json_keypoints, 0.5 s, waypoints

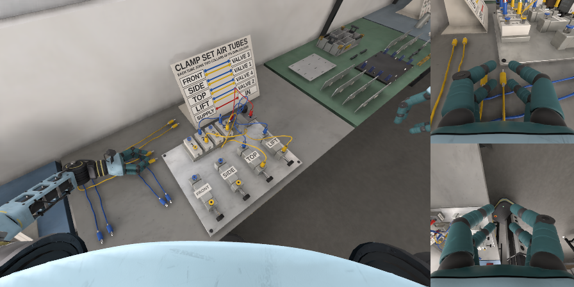R 444 -545 287, -8 12 -99, -83 -56 0, 25, tips 19 -20 131, 19 21 131, -19 20 131, -19 -21 131. L 432 300 41, 46 -81 -36, -87 -49 0, 18, tips 19 17 131, 19 -17 131, -19 -17 131, -19 17 131. Base. Head 2 57. Camera 123 1 656, 54 1 -84, 3 -100 0
{"right": {"points": [453.6, -559.0, 405.5, 462.3, -532.0, 286.7, 425.2, -557.4, 286.8], "thumb": [18.6, -20.3, 131.2], "index": [18.6, 20.8, 131.2], "middle": [-18.6, 20.4, 131.1], "ring": [-18.6, -20.7, 131.1]}, "left": {"points": [376.4, 397.2, 84.9, 415.5, 290.7, 41.4, 448.4, 309.4, 41.5], "thumb": [18.6, 17.2, 131.0], "index": [18.6, -16.8, 131.2], "middle": [-18.6, -16.9, 131.0], "ring": [-18.6, 17.1, 131.3]}, "base": [0.0, 0.0, 0.000], "head": [0.027, 1.002]}

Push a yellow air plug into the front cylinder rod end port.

{"right": {"points": [453.5, -559.2, 405.5, 462.1, -532.2, 286.7, 425.3, -557.4, 286.7], "ring": [-18.6, -20.4, 131.1]}, "left": {"points": [376.5, 397.1, 124.2, 412.3, 288.7, 81.0, 451.4, 310.9, 81.1], "thumb": [18.6, 20.2, 131.0], "index": [18.6, -20.8, 131.2], "middle": [-18.6, -20.9, 131.0], "ring": [-18.6, 21.1, 131.3]}, "base": [0.1, 0.2, 0.000]}
